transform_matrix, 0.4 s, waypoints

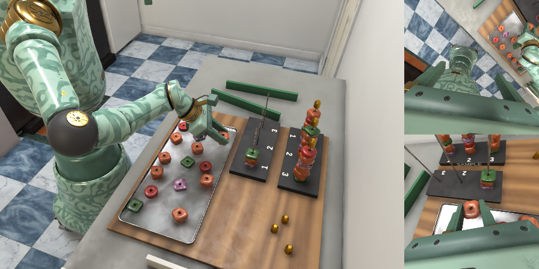R 515 -355 912, 70 -12 -71, -18 -98 -1, 33. L 342 -67 1237, 0 0 -100, 0 -100 0, 110. Base. Camera 340 -984 1539, 12 71 -69, 98 -17 0
right matrix: 0.694 -0.181 0.697 0.515 -0.136 -0.983 -0.119 -0.355 0.707 -0.013 -0.707 0.912; gripper: 0.033
left matrix: 1.000 0.000 -0.003 0.342 0.000 -1.000 0.000 -0.067 -0.003 0.000 -1.000 1.237; gripper: 0.110
base: 0.000 0.000 0.000

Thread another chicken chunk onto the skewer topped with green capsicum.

right matrix: 0.653 -0.373 0.659 0.547 -0.274 -0.928 -0.254 -0.384 0.706 -0.014 -0.708 0.993; gripper: 0.032
left matrix: 1.000 0.000 0.000 0.342 0.000 -1.000 -0.001 -0.067 0.000 0.001 -1.000 1.237
